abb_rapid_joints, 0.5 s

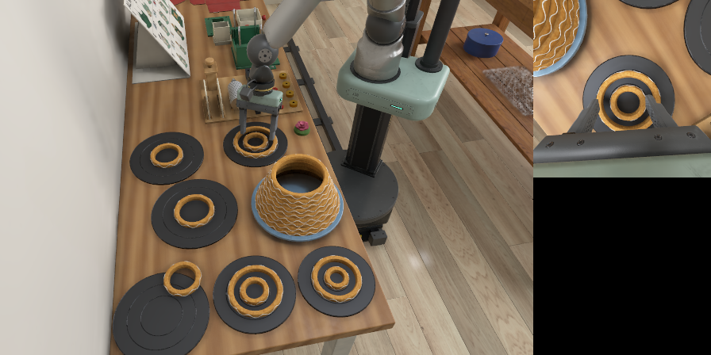R joints 3 28 -25 112 35 35 117, 523 -172 875, 23 5 -97, 19 -98 0, 73. Torso joints 460. Camera 1236 255 1621, -58 -33 -75, -49 87 0
MoveAbsJ [2.5,28.0,-25.2,112.4,35.2,35.4,117.5], vmax, fine, tool0;
g_MoveTo 72.8;
Set_torso [459.9];

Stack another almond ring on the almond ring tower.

MoveAbsJ [2.5,31.5,-26.3,111.0,33.5,36.7,118.3], vmax, fine, tool0;
